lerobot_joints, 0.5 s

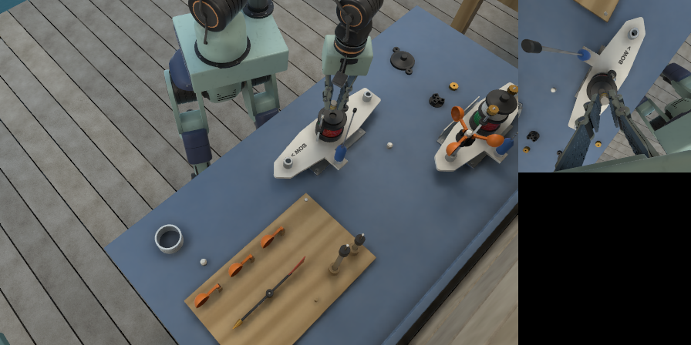R joints -41 3 -4 127 0 50 57, 306 203 181, 0 -1 -100, -34 -94 1, 17. Torso joints 379. Base. Camera 852 -168 1004, -45 15 -88, 31 95 0
{"j1.pos": -40.7, "j2.pos": 3.1, "j3.pos": -4.0, "j4.pos": 127.2, "j5.pos": -0.5, "j6.pos": 49.9, "j7.pos": 56.8, "grip.pos": 13, "t1.pos": 378.5, "forward.pos": 0.0, "left.pos": 0.0, "turn_left.pos": 0.0}

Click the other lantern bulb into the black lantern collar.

{"j1.pos": -40.8, "j2.pos": 4.6, "j3.pos": -3.7, "j4.pos": 127.2, "j5.pos": -0.1, "j6.pos": 48.2, "j7.pos": 57.5, "grip.pos": 0, "t1.pos": 378.5, "forward.pos": 0.0, "left.pos": 0.0, "turn_left.pos": 0.0}
